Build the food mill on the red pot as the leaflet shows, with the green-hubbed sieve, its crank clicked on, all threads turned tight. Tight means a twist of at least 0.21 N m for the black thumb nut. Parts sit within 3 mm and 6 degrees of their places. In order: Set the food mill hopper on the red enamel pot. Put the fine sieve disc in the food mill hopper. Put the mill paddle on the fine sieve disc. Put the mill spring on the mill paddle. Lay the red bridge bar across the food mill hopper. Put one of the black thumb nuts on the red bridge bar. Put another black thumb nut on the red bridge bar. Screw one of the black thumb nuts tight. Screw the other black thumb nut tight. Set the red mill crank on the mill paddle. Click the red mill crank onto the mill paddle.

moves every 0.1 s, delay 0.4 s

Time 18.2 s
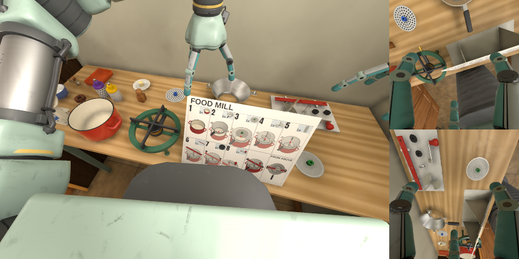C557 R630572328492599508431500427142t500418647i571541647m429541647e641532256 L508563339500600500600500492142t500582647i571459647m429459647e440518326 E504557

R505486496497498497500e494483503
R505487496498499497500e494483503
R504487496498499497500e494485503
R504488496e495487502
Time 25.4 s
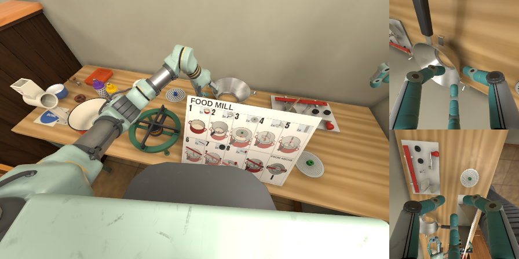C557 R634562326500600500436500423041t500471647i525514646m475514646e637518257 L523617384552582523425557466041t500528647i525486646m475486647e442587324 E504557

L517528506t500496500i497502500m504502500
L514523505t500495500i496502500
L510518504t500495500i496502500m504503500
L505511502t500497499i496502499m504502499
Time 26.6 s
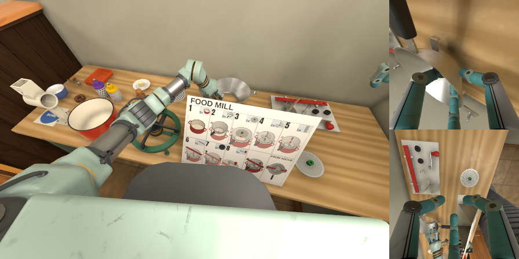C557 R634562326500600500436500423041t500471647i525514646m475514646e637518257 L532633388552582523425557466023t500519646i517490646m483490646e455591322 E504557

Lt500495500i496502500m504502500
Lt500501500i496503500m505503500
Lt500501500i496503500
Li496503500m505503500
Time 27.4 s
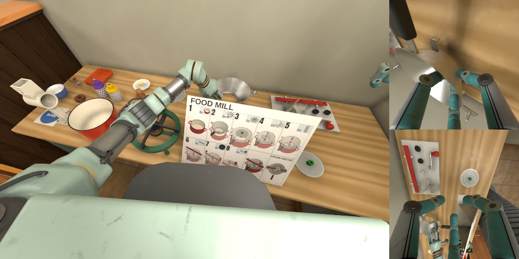C557 R634562326500600500436500423041t500471647i525514646m475514646e637518257 L532633388552582523425557466007t500514647i509495647m492495647e455591322 E504557

Lt500477487i475514479m526515478
Lt500472483i468518471m533519469
Lt500474483i469517472m532518470
hold
hold
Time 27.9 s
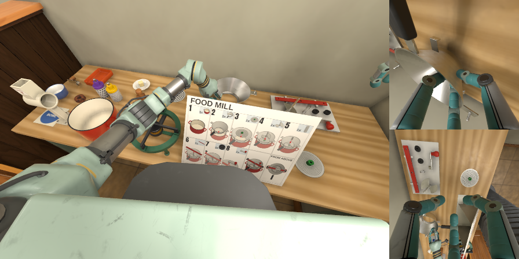C557 R634562326500600500436500423041t500471647i525514646m475514646e637518257 L532633388552582523425557466000t500512646i506498646m495497647e455591321 E504557

hold
hold
L500496499
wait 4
L499489499500501496500
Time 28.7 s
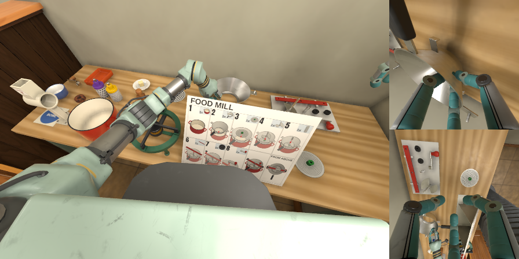C557 R634562326500600500436500423041t500471647i525514646m475514646e637518256 L532633388552582523425557466000t500510646i505498645m496497646e455590321 E504557

L498480499500503493500
L498471499500503491500
L497465499500503492500
L497453499500502494500
L496443499
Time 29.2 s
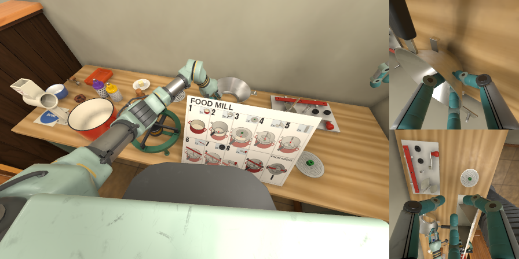C557 R634562325500600500436500423041t500471647i525514646m475514646e637518256 L533631388553581523426558466000t500510646i505498646m496497646e454590322 E504557

L491435500
L485433502
L477436503
L472441505i469517471
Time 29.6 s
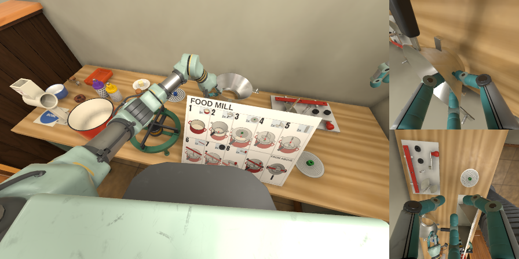C557 R634562325500600499436500423041t500471647i525514646m475514646e637518256 L532621388559578521429563468000t500510646i506498646m496497646e451587323 E504557

L472451505t500476484
L477462503
L485476501
L492486500
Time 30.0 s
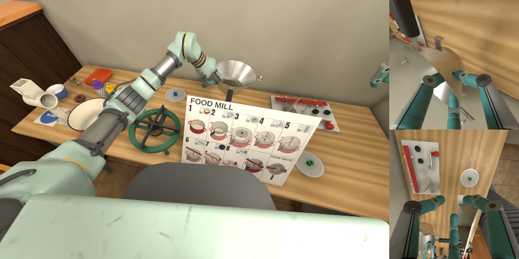C557 R634562325500600500436500423041t500471647i525514646m475514646e637518256 L528602389560577521429563468000t500510646i506498646m496497646e446576328 E504557

hold
L498496499500500498500m530519470
hold
hold
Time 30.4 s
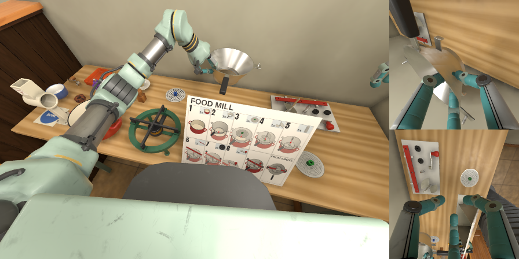C557 R634562325500600500436500423041t500471647i525514646m475514646e637518256 L522591391560577521429563468000t500510646i506498646m496497646e443571329 E504557

B500501501
L498497498 B502507505
B505520512
B508535521
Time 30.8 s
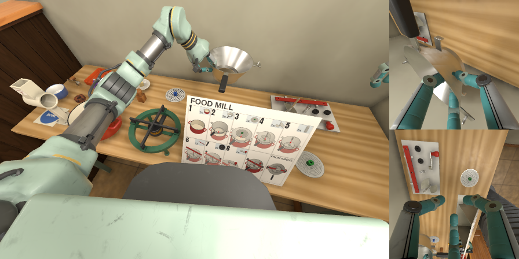C557 R634562325500600499436500423041t500471647i525514646m475514646e637518256 L522591391560577521430564468000t500510646i506498646m496497646e442571329 E504557

B511548529
B513557536
R493496500 B514562538
B513562538
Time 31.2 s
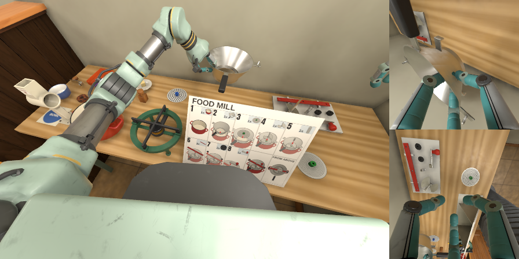C557 R633563326499600500436499423041t500471647i525514646m475514646e631518260 L520591392560577521429563469000t500510646i506498646m496497646e436571330 E504557

B512557535
B510549531
B508537524
B505523515
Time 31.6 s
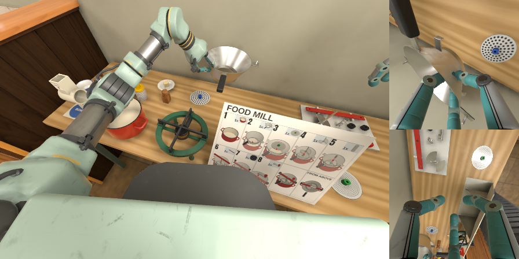C557 R633561326501600499436500423041t500471647i525514646m475514646e634518258 L521591391561577520430564468000t500510646i506498646m496497646e438571328 E504557

Li469517470
hold
hold
Lt500476485
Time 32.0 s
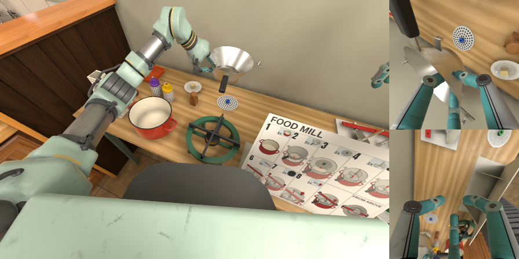C557 R635561325501600499436500423041t500471647i525514646m475514646e638518256 L523591391561577521430564468000t500510646i506498646m496497646e443571328 E504557

hold
hold
hold
hold
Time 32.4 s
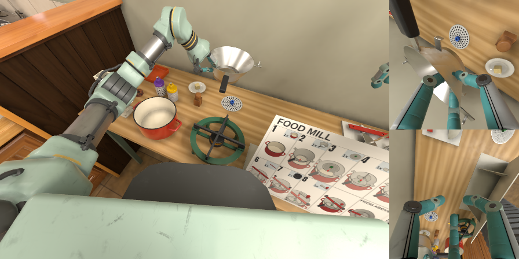C557 R634562325500600500436499423041t500471647i525514646m475514646e636519256 L522591391560577521429563469000t500510646i506498646m496497646e442571329 E504557

hold
hold
hold
hold
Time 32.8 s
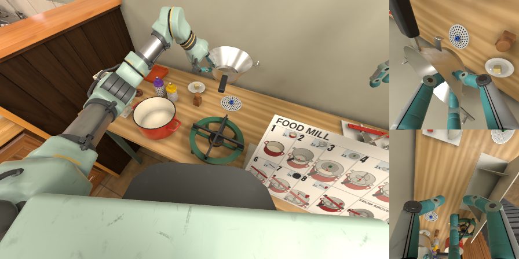C557 R634561326500600499436500423041t500471647i525514646m475514646e637518256 L521591391561577521430564468000t500510646i506498646m496497646e443571329 E504557

hold
hold
L488498493500501499500
L476499488500502499500
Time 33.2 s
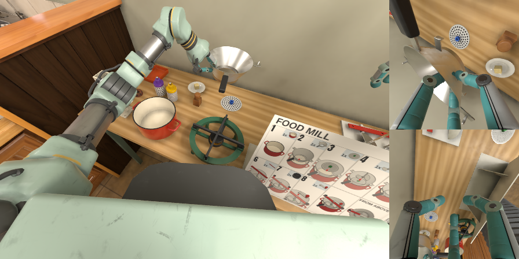C557 R634562325500600500436500423041t500471647i525514646m475514646e636518256 L522591391560577521430564468000t500510646i506498646m496497646e442571329 E504557

L458500481501504498500
L444500475501505498500
L434500471501506498500t500477485
L430500469500506498500
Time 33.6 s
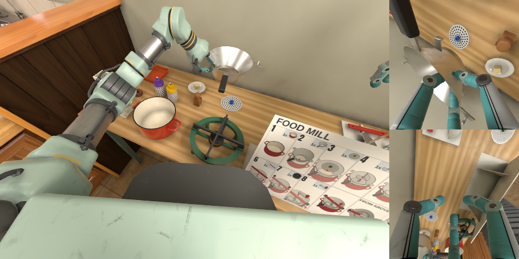C557 R634562325500600499436500423041t500471647i525514646m475514646e637518256 L521591391560577520430564469000t500510646i506498646m496497646e440571329 E504557

L429499469500507499500
L430500468499507499500
L430499469500507499500
L430501469500507499500
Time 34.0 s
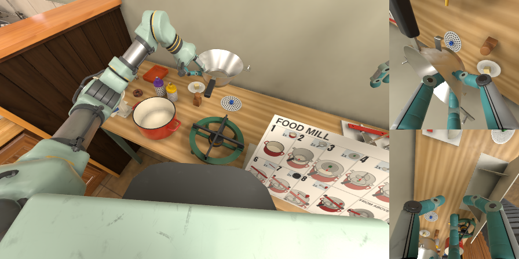C557 R634562325500600499436500423041t500471647i525514646m475514646e637518256 L504592384562576518429564473000t500510646i506498646m496497646e422576324 E504557

L429501469500507499500
L428502469499507499500i468517470
L428503469499507499500
L429504469500507499500
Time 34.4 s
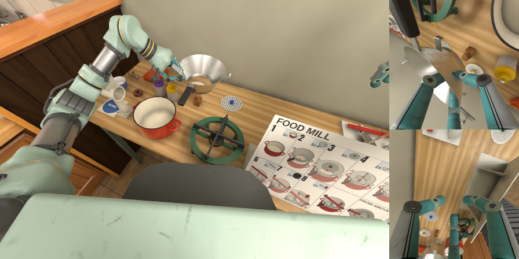C557 R635562326500600500436500423041t500471647i525514646m475514646e637518256 L483592375563576514427564478000t500510646i506498646m496497646e404577316 E504557

L430506469500507499500
L431508469500507499500
L435515471500506499500
L442522474499506499500
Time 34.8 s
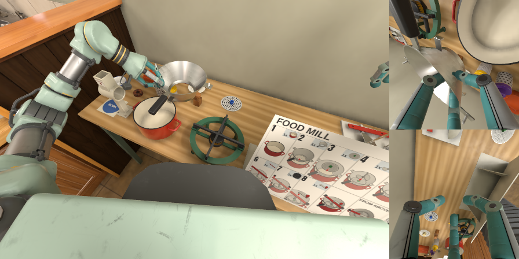C557 R635562326500600500436500423041t500471647i525514646m475514646e637518256 L462594367564576509425564483000t500510646i505498646m496497646e388576305 E504557

L459528481
L475528488e493509484
L489521494i468517469
hold
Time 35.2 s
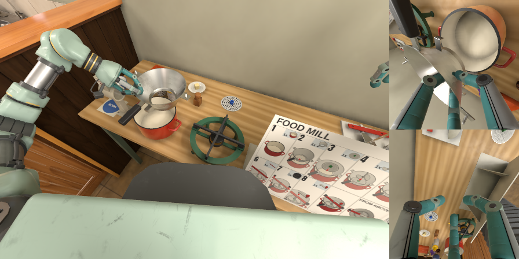C557 R635562326500600500436500423041t500471647i525514646m475514646e637518257 L441598358564576505424564488000t500510646i505498646m496497646e375574292 E504557

hold
hold
hold
Lt500477486
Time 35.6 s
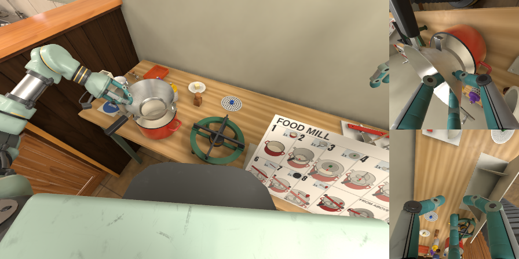C557 R635562326500600499436500423041t500471647i525514646m475514646e638518257 L433606355565576503424564490000t500510646i505498646m496497646e373577287 E504557

hold
L500498498
L501499498
hold
hold
